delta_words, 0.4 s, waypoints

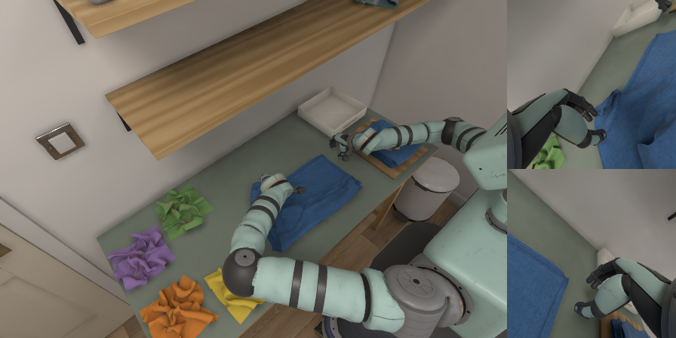R 269 871 768, -7 99 15, -41 -16 90, 36, tips 13 15 104, 18 65 106, 4 63 105. L -3 840 562, -2 100 6, 32 6 -94, 25, tips 13 -22 104, 18 -59 105, 3 -59 105. Base. Camera 1720, -5 78 62, 100 7 0

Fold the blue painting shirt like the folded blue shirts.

R left 24 down 3 away 13 tipnear 3 ccw 5 tipright 2 close 11t500504500i500493500m500495500 L left 23 down 7 away 38 tipnear 1 ccw 8 tipright 1 open 4t500503501i500499501m501499500 B500500500
